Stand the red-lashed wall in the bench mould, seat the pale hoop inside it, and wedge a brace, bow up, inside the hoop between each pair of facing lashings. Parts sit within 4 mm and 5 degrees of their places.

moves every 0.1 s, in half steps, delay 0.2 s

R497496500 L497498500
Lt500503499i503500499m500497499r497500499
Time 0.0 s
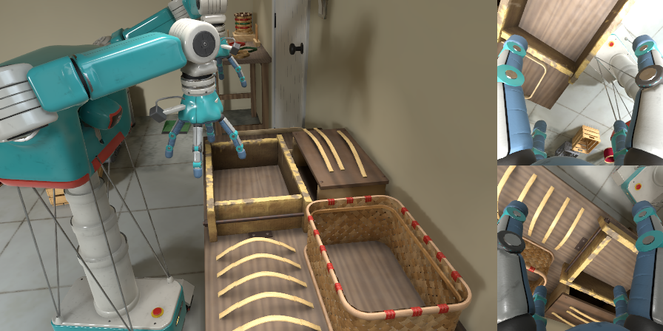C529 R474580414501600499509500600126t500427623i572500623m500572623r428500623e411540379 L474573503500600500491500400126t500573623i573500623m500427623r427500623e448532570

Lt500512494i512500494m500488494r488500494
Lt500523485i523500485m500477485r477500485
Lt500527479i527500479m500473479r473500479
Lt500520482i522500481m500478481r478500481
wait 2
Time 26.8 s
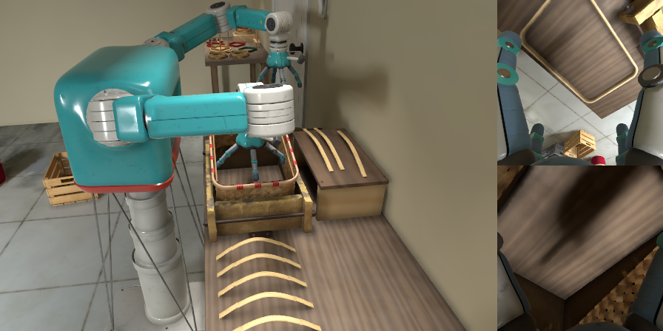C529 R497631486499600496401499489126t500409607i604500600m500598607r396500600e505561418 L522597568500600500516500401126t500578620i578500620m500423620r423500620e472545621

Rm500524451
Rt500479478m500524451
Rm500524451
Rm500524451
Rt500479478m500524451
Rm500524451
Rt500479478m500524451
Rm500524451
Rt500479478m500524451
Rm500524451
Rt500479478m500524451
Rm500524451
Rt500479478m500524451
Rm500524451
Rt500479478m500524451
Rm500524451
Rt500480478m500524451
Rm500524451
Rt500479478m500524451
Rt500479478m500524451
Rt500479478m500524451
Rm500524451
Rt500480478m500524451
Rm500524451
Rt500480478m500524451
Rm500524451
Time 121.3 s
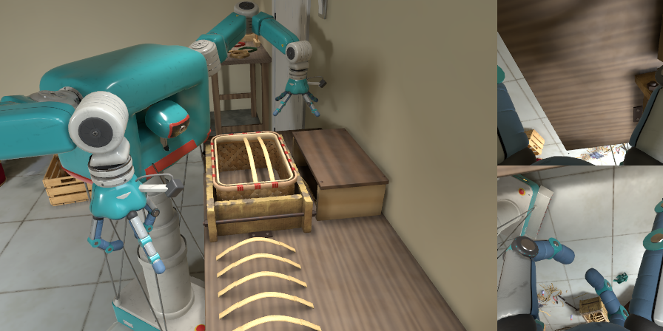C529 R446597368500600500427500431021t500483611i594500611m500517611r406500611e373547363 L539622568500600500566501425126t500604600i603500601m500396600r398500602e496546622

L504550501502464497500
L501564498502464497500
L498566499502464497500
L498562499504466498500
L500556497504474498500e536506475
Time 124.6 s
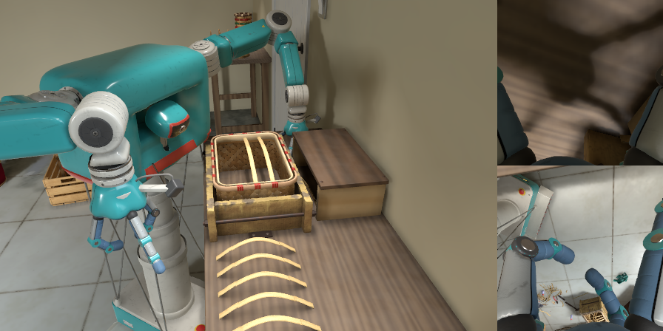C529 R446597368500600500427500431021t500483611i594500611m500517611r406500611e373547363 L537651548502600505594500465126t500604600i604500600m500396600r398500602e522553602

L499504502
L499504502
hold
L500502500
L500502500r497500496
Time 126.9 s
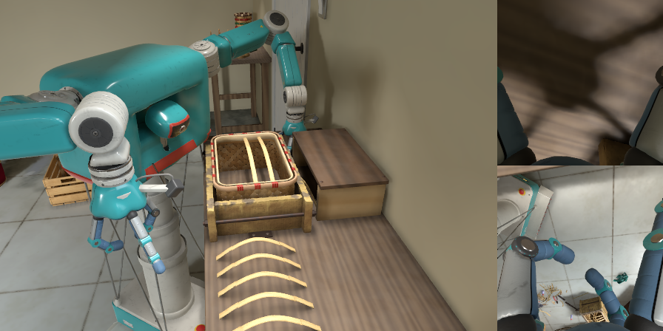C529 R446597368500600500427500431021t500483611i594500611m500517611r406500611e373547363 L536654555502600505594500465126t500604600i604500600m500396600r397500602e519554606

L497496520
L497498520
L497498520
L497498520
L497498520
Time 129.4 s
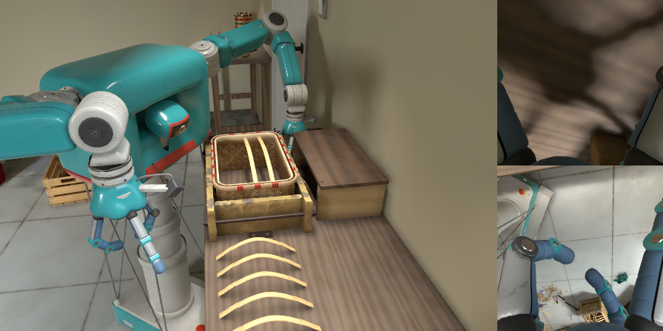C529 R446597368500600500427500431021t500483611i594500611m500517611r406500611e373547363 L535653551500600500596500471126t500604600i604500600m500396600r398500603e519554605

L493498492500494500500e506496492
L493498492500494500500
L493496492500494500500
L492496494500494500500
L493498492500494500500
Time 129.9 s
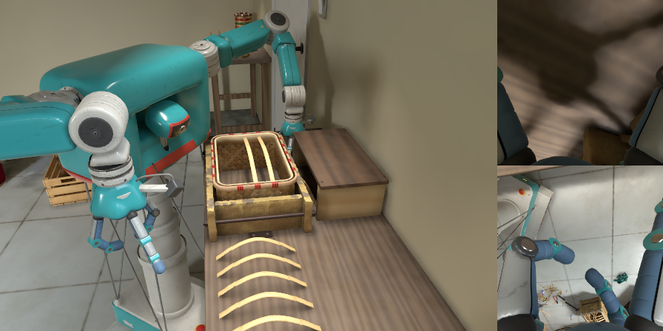C529 R446597368500600500427500431021t500483611i594500611m500517611r406500611e373547363 L533653548500600501597500477126t500604600i604500600m500396600r398500603e521554604

L493498492500494500500
L495498494500494500500
L494498495
L495498496500498500500
hold
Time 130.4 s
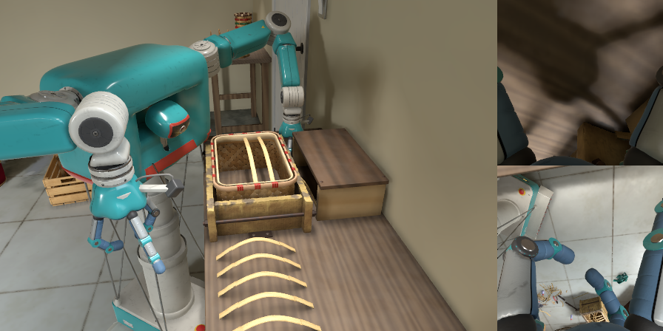C529 R446597368500600500427500431021t500483611i594500611m500517611r406500611e373547363 L532653546500600501598500483126t500604600i604500600m500396600r398500602e522554602

hold
hold
L499500502
L499504502
L499506502
L499506502
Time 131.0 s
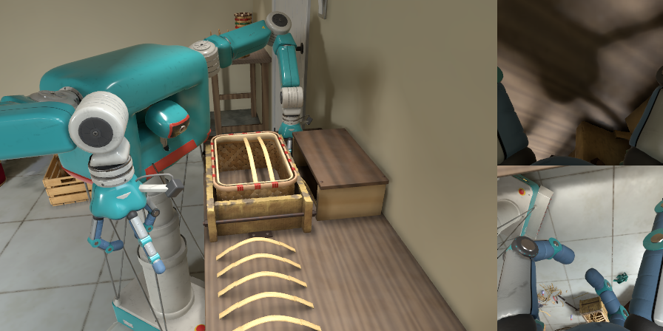C529 R446597368500600500427500431021t500483611i594500611m500517611r406500611e373547363 L532653546500600501599500483126t500604600i604500600m500396600r398500602e522555602

hold
Lr497500496
Lr496500495
hold
hold
L500500503r498500497
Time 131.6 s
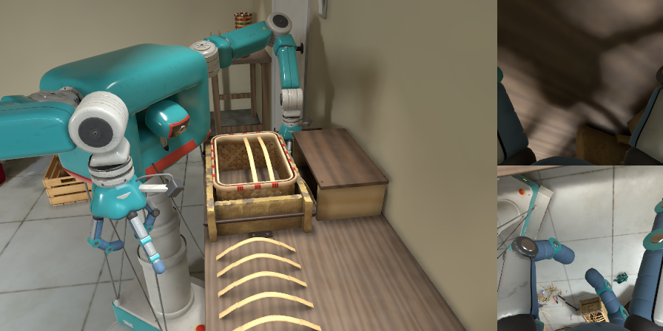C529 R446597368500600500427500431021t500483611i594500611m500517611r406500611e373547363 L532654546500600501599500483126t500604600i604500600m500396600r396500600e522555602

L500502503500502500500r499500498
L502502504
L501500506500504500500
L502498507
L502496507500504500500r498500497
L504498505
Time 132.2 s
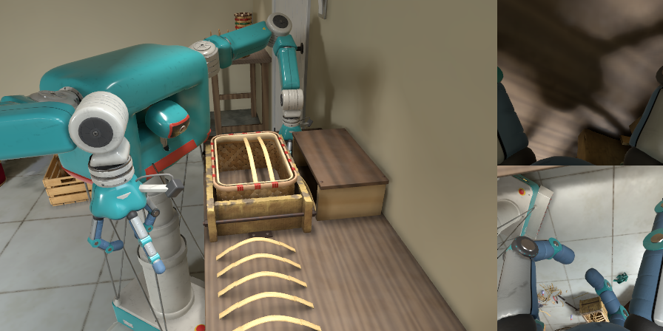C529 R446597368500600500427500431021t500483611i594500611m500517611r406500611e373547363 L532655547500600501598500481126t500604600i604500600m500396600r397500602e522555602

L504498505498502499500
L501498506500504500500
L501498506500504500500
L504498505500504500500
L504498505500504500500
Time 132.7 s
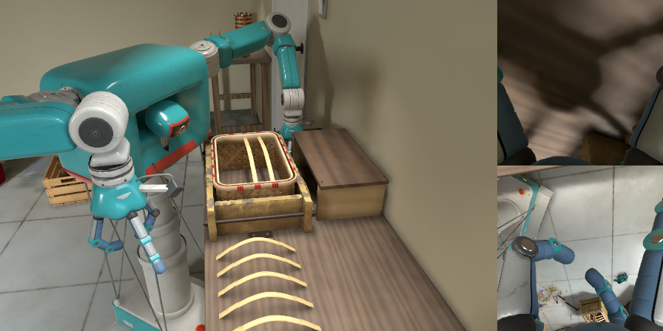C529 R446597368500600500427500431021t500483611i594500611m500517611r406500611e373547363 L533655549500600501598500478126t500604600i604500600m500396600r398500602e521555603

L501498506
L501498506500502500500
hold
hold
hold
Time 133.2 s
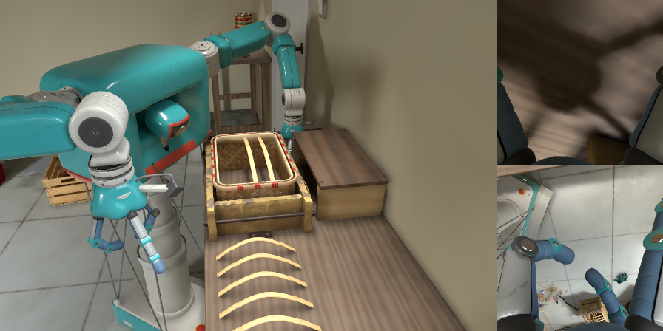C529 R446597368500600500427500431021t500483611i594500611m500517611r406500611e373547363 L534655550500600500597500475126t500604599i604500600m500396600r398500602e521555604

L497496500
L496498499500498500500
L497498498500496500500
L497498498500496500500
L496498499500496500500
L494498498500494500500
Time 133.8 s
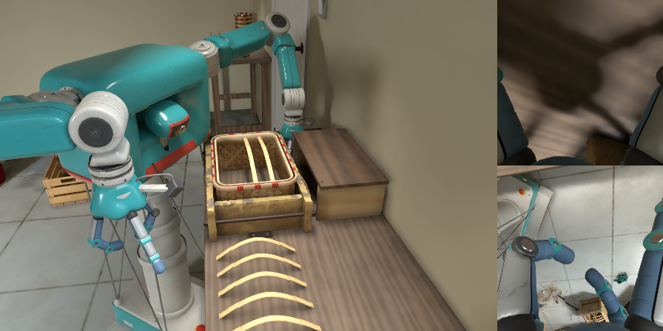C529 R446597368500600500427500431021t500483611i594500611m500517611r406500611e373547363 L533655550500600501597500477126t500604599i604500600m500396600r398500602e521555604

L494500498
L496500499500496500500
L496498499500496500500
L496498499498496499500r496500495
L496500499498496499500
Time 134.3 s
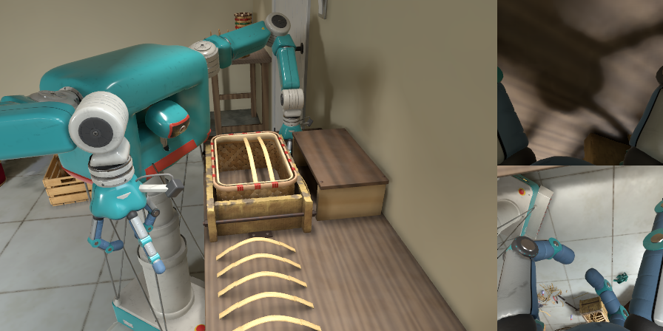C529 R446597368500600500427500431021t500483611i594500611m500517611r406500611e373547363 L532656549500600500598501481126t500605599i604500600m500396600r398500602e521556604

L496500499500496500500r495500494
L496498499500496500500
L496498499501496498500r496500495
L497498500501496498500r496500494
L497498500500496500500
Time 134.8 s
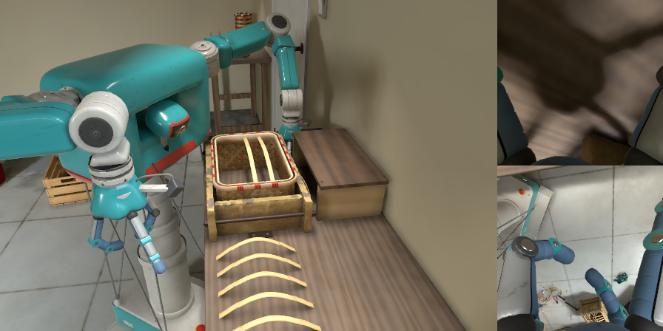C529 R446597368500600500427500431021t500483611i594500611m500517611r406500611e373547363 L531656549500600500599500486126t500605599i604500600m500396600r396500600e521556604

hold
L500498500500498500500r496500494
hold
L499498502501498498500r496500495
L500498503501496498500r499500498
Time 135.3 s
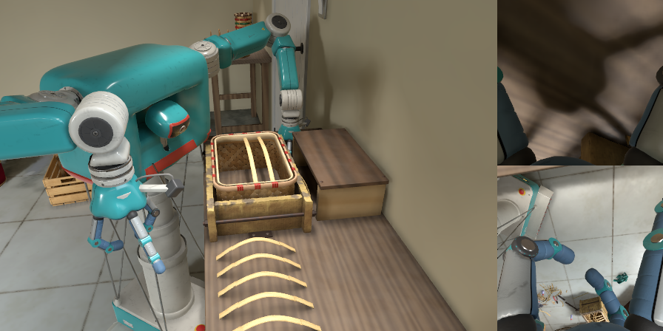C529 R446597368500600500427500431021t500483611i594500611m500517611r406500611e373547363 L531656549499600500599501489126t500605599i604500600m500396600r395500599e521556603

L500498503500496500500r499500498
Lr499500498
L500496500500498500500
hold
hold
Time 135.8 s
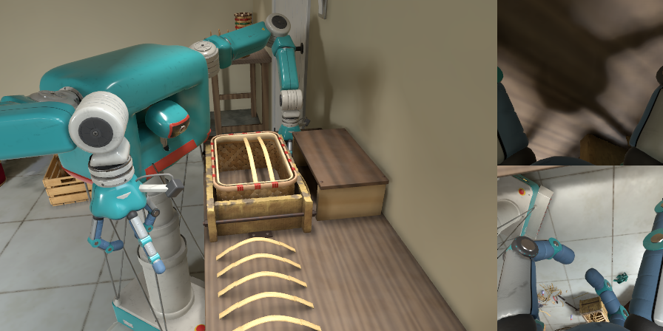C529 R446597368500600500427500431021t500483611i594500611m500517611r406500611e373547363 L531656549500600501600500491126t500605599i604500600m500396600r397500602e521556604

hold
L499498502498498499500
hold
L497498500500496500500r496500495
Lr495500494
L499498502500498500500r495500494
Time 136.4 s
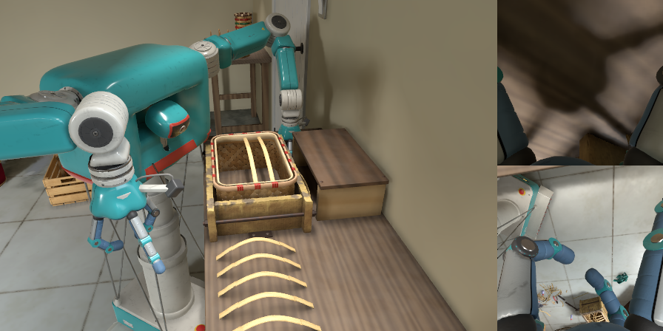C529 R446597368500600500427500431021t500483611i594500611m500517611r406500611e373547363 L531656549500600500600500493126t500605599i604500600m500396600r398500602e521556604

L499498502500498500500r496500494
L497498500500496500500
L497498500500496500500r496500494
hold
L499498502500496500500
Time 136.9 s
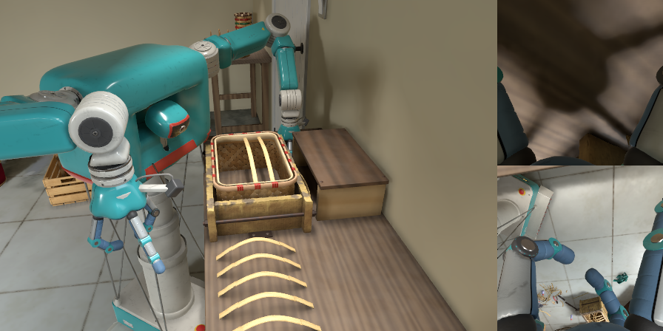C529 R446597368500600500427500431021t500483611i594500611m500517611r406500611e373547363 L531656549500600500600500496126t500605599i604500600m500396600r395500599e521556604

hold
Lr496500495
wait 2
L500500503r495500493
L501502506
L498502509r495500493
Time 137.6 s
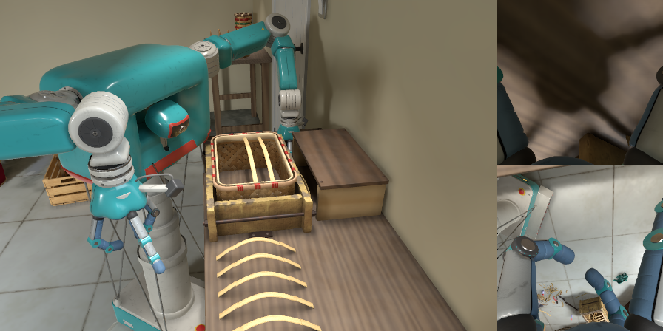C529 R446597368500600500427500431021t500483611i594500611m500517611r406500611e373547363 L531656549500600500600500497126t500605599i604500600m500396600r396500600e521556604

L498500509
L497498510r495500493
L497498510
L497498510
L497498510
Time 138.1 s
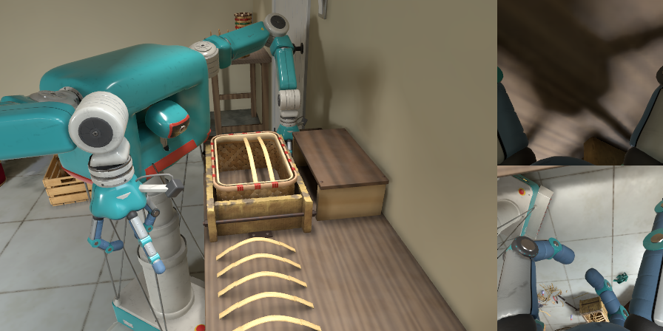C529 R446597368500600500427500431021t500483611i594500611m500517611r406500611e373547363 L530657551500600500600500497126t500605599i604500600m500396600r395500599e519556606

L497498510
L498498509
L498498509r495500492
L497498510
hold
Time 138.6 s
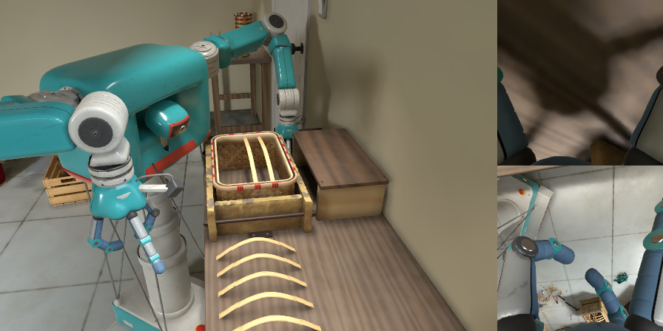C529 R446597368500600500427500431021t500483611i594500611m500517611r406500611e373547363 L530657554500600500600500497126t500605599i604500600m500396600r395500599e518556607

hold
hold
L498498506
L496498515
L496496522
L497494528r496500495
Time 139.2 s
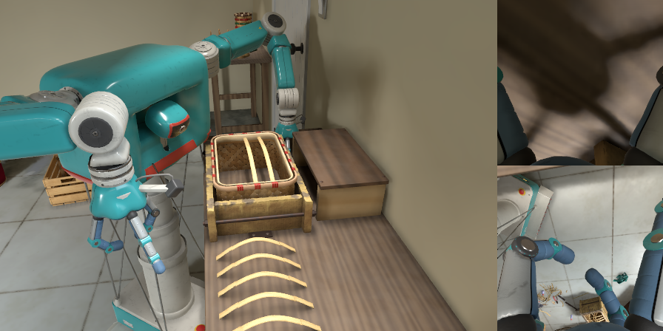C529 R446597368500600500427500431021t500483611i594500611m500517611r406500611e373547363 L529657556500600500600500497126t500605599i604500600m500396600r395500599e516555609

L496488535r499500498
L497480540500496500500r499500499
L501462538500488500500
L506444532500480500500
L508432529500476500500
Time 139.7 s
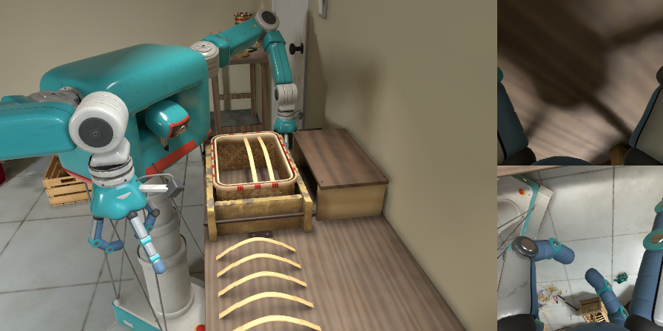C529 R446597368500600500427500431021t500483611i594500611m500517611r406500611e373547363 L529654564500600500600500500126t500605599i604500600m500396600r396500600e507551616

L510428527500474500500
L508430526500474500500
L508438523500476500500
L505452516500482500500
L503468512502490501500e479502512
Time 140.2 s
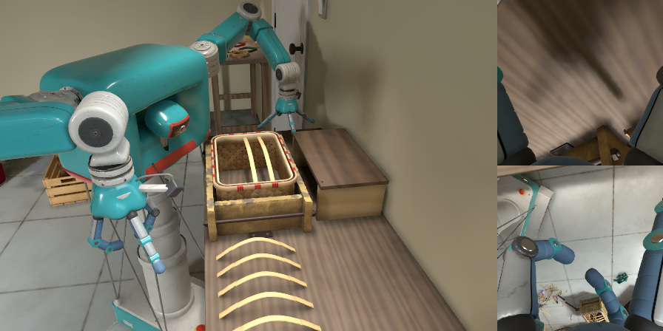C529 R446597368500600500427500431021t500483611i594500611m500517611r406500611e374547363 L531636572500600500597500523126t500605599i604500600m500396600r396500600e492546624

L502482507502496501500e491506506
L500494503500498500500
hold
hold
B500500501
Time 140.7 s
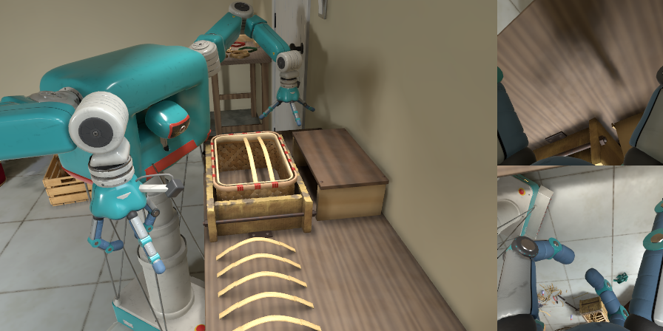C529 R446597368500600500427500431021t500483611i594500611m500517611r406500611e374548363 L532630574500600500595500530126t500605599i604500600m500396600r396500600e489547625

B500500509
B500500523
B500500540
R500498503 L498498503 B500501554
R504498501 B500502563
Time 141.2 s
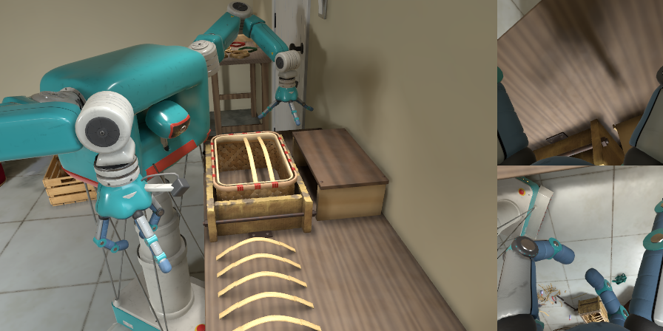C529 R451597369500600500430500428021t500483611i594500611m500517611r406500611e382548360 L528630579500600500594500534126t500605599i604500600m500396600r396500600e482547629

B500503569
B500505568
B500507563
B500508554
B500509541
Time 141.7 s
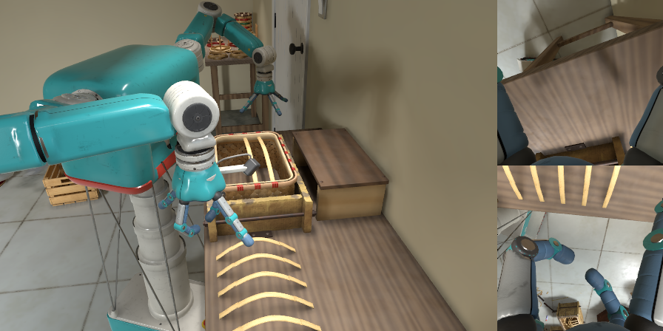C529 R481597380500600500449500414021t500483611i594500611m500517611r406500611e416548355 L507630601500600500584500555126t500605599i604500600m500396600r396500600e449547640

B499511524
R498498499
R494498498 L500496497
L498496499
hold
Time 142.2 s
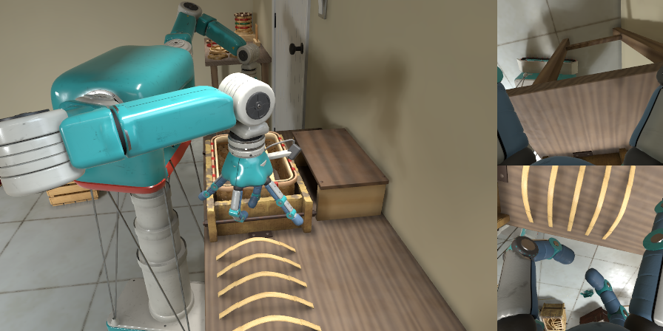C529 R494597386500600500458500409021t500483611i594500611m500517611r406500611e429548355 L497630610500600500577500563126t500605599i604500600m500396600r396500600e438547641

hold
hold
R499490512 L504498491500498500500 B500500500
R500484523500498500500 L514500478500496500500
R508498543500492500500 L529502464500494500500
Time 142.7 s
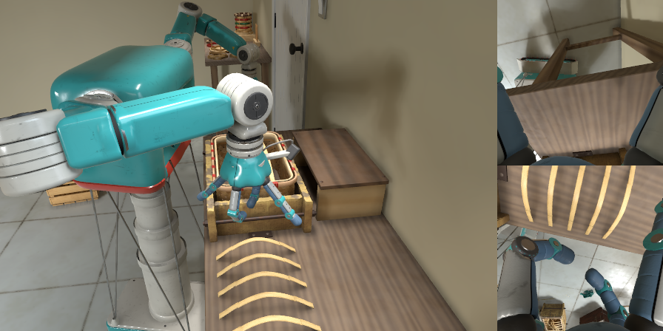C529 R493597387500600500458500409021t500483611i594500611m500517611r406500611e430547355 L497630609500600500577500563126t500605599i604500600m500396600r396500600e440547641

R502512564500486500500 L532500454500492500500
R501528578500480500500 L537500445500492500500
R507542583500474500500 L545502441500490500500
R507552583500470500500 L546502439498490499500
R503556582501470498500 L543502440498490499500
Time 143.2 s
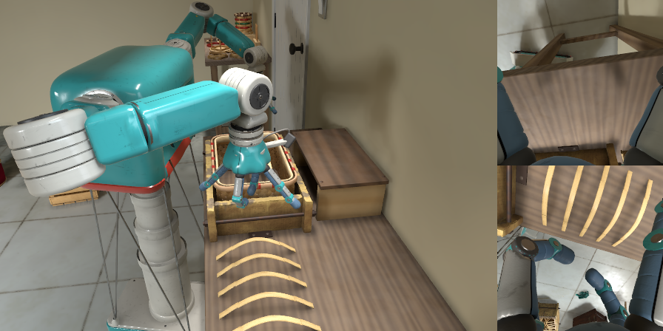C529 R495601402500600500470499405021t500483611i594500611m500517611r406500611e441550357 L506631597499600500573500568126t500605599i604500600m500396600r396500600e457548639

R503558580501470498500e566530522 L541502438500490500500
R505560574502470501500e567532528 L543502440501490498500
R503558560502472501500e555530527 L541502446501490498500
R500552543501476498500e538532519 L533500452500492500500
R501538526501482498500 L522498464498494499500
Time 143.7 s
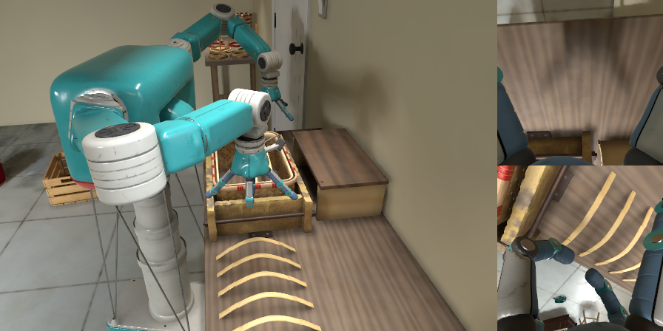C529 R496617424499600500498500400021t500483611i594500611m500517611r406500611e458559364 L518632581500600501566500575126t500605599i604500600m500396600r396500600e477549631

R500524513500488500500 L515498476
R498510506 L507500490
L500498497500500500500
L497498500
hold
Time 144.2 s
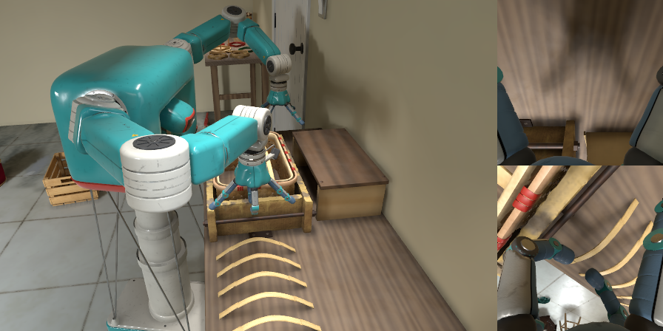C529 R496625429500600500510500401021t500483611i594500611m500517611r406500611e462563366 L523633574500600500563500578126t500605599i604500600m500396600r396500600e483550627

R500498497
R506506495500500503500 L499496502496500499500
R513514490501500506500 L499494502491500498500
R522524484500500510500 L499492502488500499500
R532532477498500513500 L499492502486500499500
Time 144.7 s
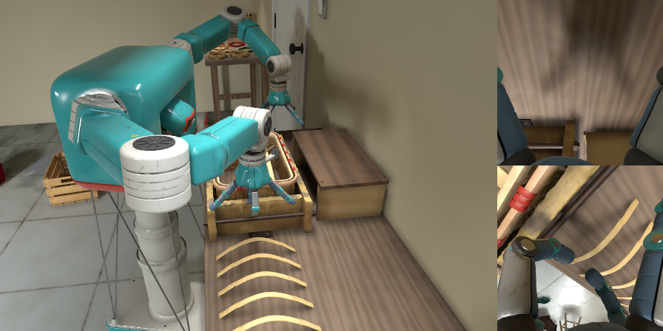C529 R498627428498600500510500401021t500483611i594500611m500517611r406500611e463564366 L523632574501600498563501578126t500605599i604500600m500396600r396500600e481550628

R538540473498500516500 L499492502486500499500
R539544472498500516500 L499492502486500499500
R531546476498500513500 L499492502486500499500
R522542484498500509500 L499494502484500498500
R510532493499500504500 L499494502487500498500
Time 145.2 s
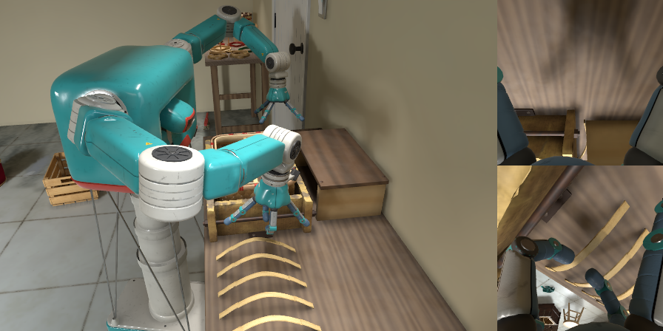C529 R507637421484599498510500400021t500483611i594500611m500517611r406500611e468571370 L523631574501599485563511577126t500605599i604500600m500396600r396500600e476550632

R502522497 L499494502491500498500
R498512499
L499496502498500499500
R499496502
hold
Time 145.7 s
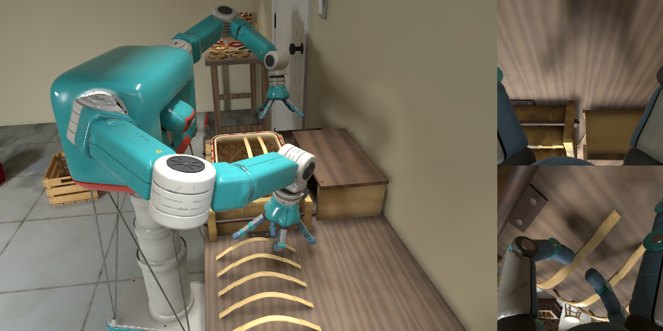C529 R509645420481598498510500400021t500483611i594500611m500517611r406500611e469575371 L523630574503597476563517576126t500605599i604500600m500396600r396500600e473550633

L498498499
R499502502
R498506503500498500500t500504500m500496500
R496508502t500505500
R497504500t500505500m500495500
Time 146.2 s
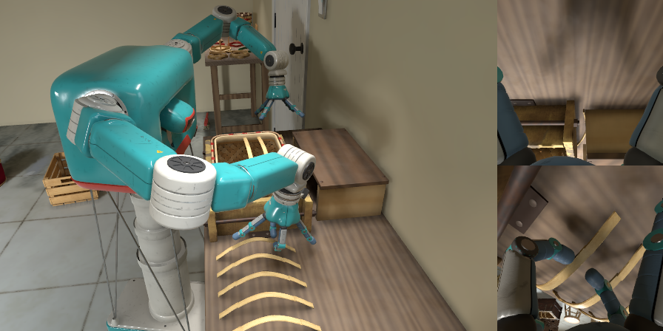C529 R509645420481598498510500401019t500484611i594500611m500517611r406500611e469575371 L523630574503597476563517576126t500605599i604500600m500396600r396500600e473550633

Rt500505500m500495500
Rt500504500m500495500
Rt500505500m500495500
Rt500501499i502500498m500497498r498500498
Rt500502497i500500499m500495496r500500499
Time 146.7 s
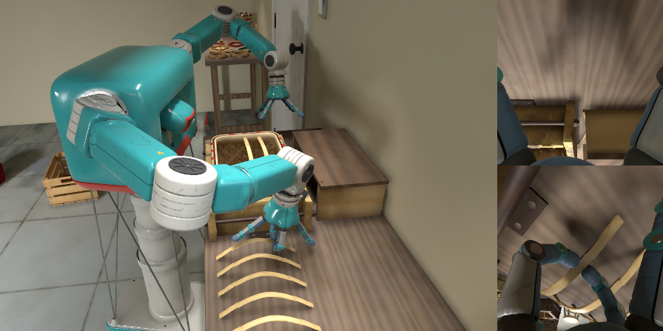C529 R509646420481598498511500401007t500490612i594500611m500511612r406500611e469575371 L523630574503597476563517576126t500605599i604500600m500396600r396500600e473550633

R498500499i499500501m500495495r501500501
Rt500505497i499500501m500494496r501500501
Ri499500501m500494497r501500501
Ri498500501m500493496r502500501
R498500499t500505497i497500502m500491495r503500502
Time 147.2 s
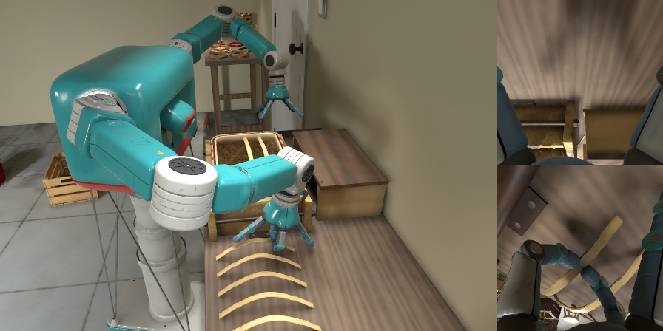C529 R509646420481598498511500401006t500491611i592500613m500511611r408500613e469575371 L523630574503597476563517576126t500605599i604500600m500396600r396500600e473550633

hold
Rt500506496i494500504m500489493r506500504
hold
Rt500507495i494500504m500488492r506500504
R497494500i494500503r506500503
R497484500
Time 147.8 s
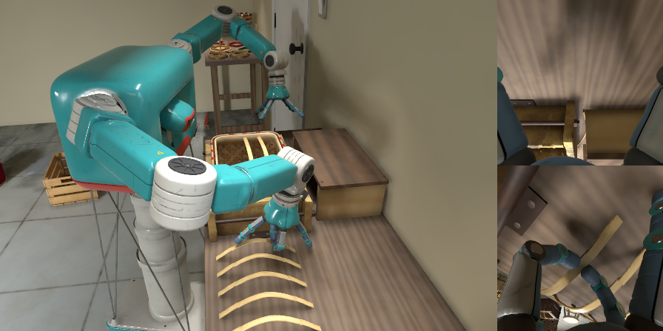C529 R509646420481598498511500401006t500491611i585500617m500510611r415500617e469575371 L523630574503597476563517576126t500605599i604500600m500396600r396500600e473550633

R500470500t500506496i496500502m500490493r504500502
R500458500t500504498i495500502m500493496r505500502
R499448502i498500501m500494496r502500501
R499438502i501500500r499500500
R498440499
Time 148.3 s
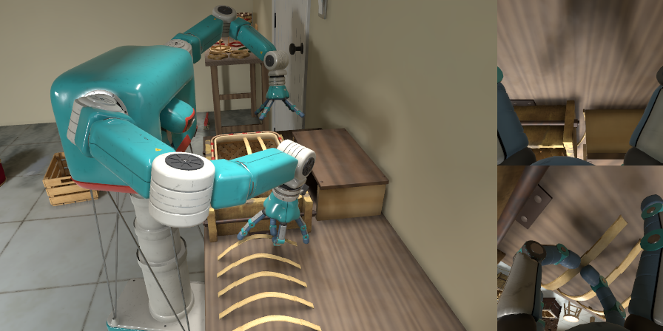C529 R508640420481598498511500401006t500491611i578500621m500510611r422500621e469571370 L523630574503597476563517576126t500605599i604500600m500396600r396500600e473550633

R498452499i502500499r498500499
R500470500
R500486500
hold
hold
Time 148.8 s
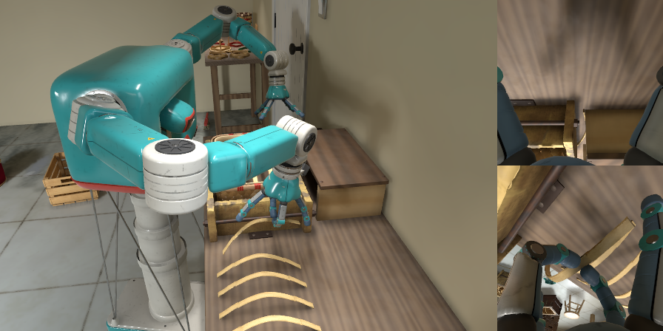C529 R509628420481598498511500401006t500491612i580500620m500510611r420500620e468566370 L523630574503597476563517576126t500605599i604500600m500396600r396500600e473550633

R500488500502496497500
R504476501502490494500e494480495
R510462500501484488500
R513454500502480484500
R514452498505478484500
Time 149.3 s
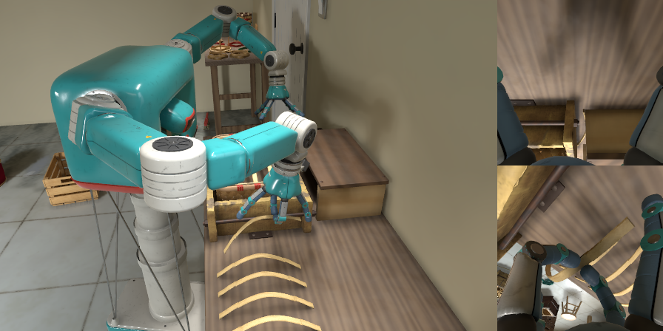C529 R510625420485599498516500401006t500491612i580500620m500510611r420500620e467563369 L523630574503597476563517576126t500605599i604500600m500396600r396500600e473550633

R515454496506476485500
R517456498508476483500
R516458499508476483500
R516460499508476483500
R516464499508476483500
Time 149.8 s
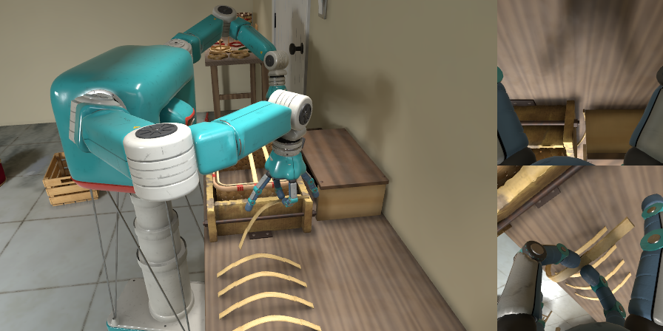C529 R514613420500600502537502407006t500491612i580500620m500510611r420500620e463558367 L523630574503597476563517576126t500605599i604500600m500396600r396500600e473550633

R516472499509478484500
R517480498511478486500
R517484498514476485500
R516486499514476485500
R516486499514478485500
